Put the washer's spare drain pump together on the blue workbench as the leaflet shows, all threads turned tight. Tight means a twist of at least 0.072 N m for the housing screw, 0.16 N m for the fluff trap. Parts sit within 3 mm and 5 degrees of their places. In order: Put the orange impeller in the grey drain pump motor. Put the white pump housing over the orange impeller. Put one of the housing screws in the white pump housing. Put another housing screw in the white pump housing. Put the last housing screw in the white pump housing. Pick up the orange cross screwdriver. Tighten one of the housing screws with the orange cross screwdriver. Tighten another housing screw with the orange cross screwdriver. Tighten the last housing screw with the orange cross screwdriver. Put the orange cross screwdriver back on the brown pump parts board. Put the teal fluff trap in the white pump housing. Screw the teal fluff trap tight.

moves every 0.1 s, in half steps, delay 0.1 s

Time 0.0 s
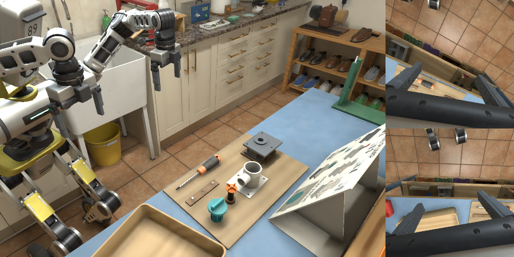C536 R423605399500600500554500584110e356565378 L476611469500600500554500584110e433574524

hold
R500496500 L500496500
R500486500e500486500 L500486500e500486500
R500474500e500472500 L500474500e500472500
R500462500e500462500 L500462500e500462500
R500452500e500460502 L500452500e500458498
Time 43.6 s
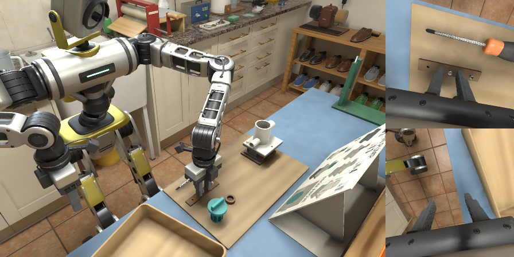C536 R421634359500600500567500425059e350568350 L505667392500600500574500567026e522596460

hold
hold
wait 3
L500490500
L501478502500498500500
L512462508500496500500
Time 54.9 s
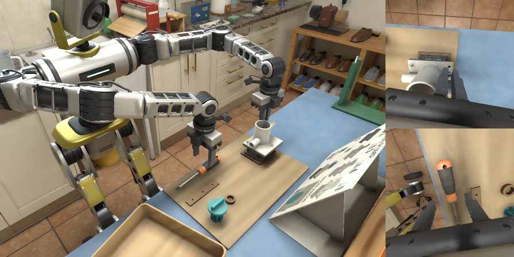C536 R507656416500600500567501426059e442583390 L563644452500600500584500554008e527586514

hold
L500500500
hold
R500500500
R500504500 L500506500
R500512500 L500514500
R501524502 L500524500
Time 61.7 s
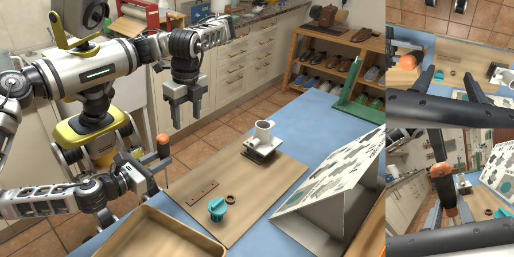C536 R479625388574506567567500426029e366624353 L491605399500600501576499565060e519563464

L442478449498496501500
L457496462
L477508477
L491512491500500500500
L499510498
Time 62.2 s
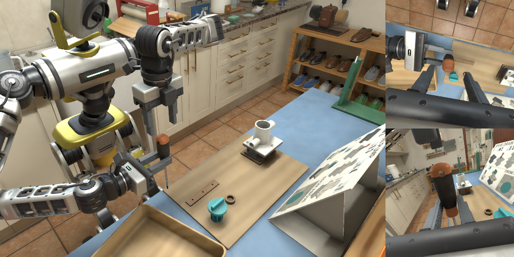C536 R479625388574506567567500426029e366624353 L477601387500600500574500567060e509560450

L500504500
hold
L500500500
hold
L500506500
L500512500
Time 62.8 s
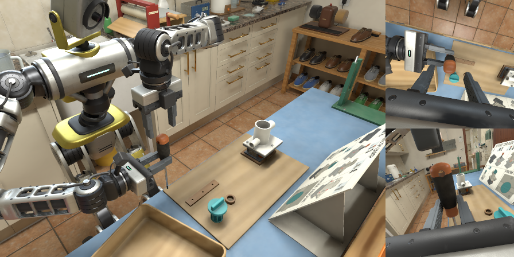C536 R479625388574506567567500426029e366624353 L477602387500600500574500567060e510560450

L500524500
L500538500
L500550500
L500556500e509520500
L500554500
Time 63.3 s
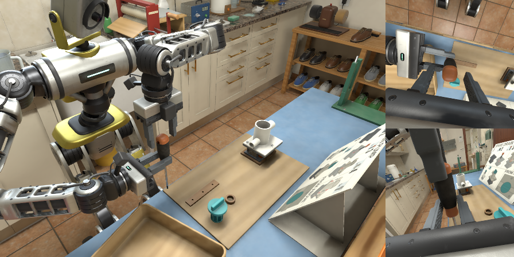C536 R479625388574506567567500426029e366624353 L477611387500600500574500567060e511564449

L500550500
L500536500
L501522502
L500510500
hold
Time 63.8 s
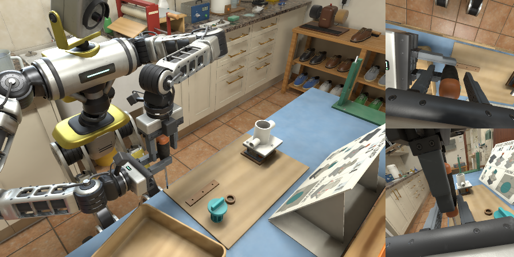C536 R479625388574506567567500426029e366624353 L477621387500600500574500567060e513569449

L500500500
L500498500500500500460
L500498500500500500460
L500500500500500500460
L500500500500500500490
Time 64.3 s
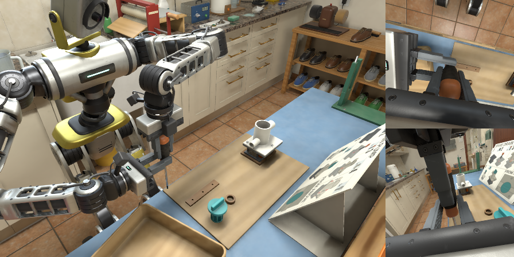C536 R479625388574506567567500426029e366624353 L477621387500600500574500567029e513569449

L500500500500500500490
L500500500500500500490
hold
hold
hold
hold
R500500500500500500536
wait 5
L504498505
L512498512
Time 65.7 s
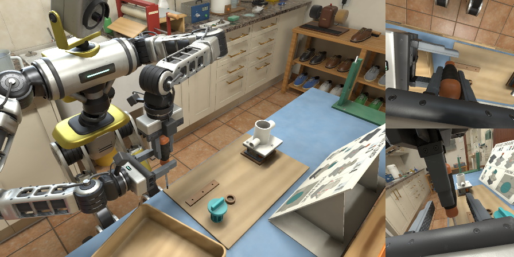C536 R479625388574506567567500426065e366624353 L477621387500600500574500567029e513569449

L523498523500498500500
L534498531500494500500
L549496542500486500500
L560492552500474500500e533494564
L571488561500458500500e534492577
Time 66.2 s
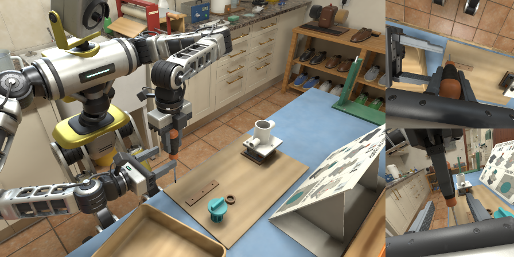C536 R479625388574506567567500426065e366624353 L485621393500600500570500571029e518570457

L578486566500448500500e531494585
L584486570502442499500e527500586
L586486571503440501500e522502589
L586486571503440501500e516500589
L584486572500440500500
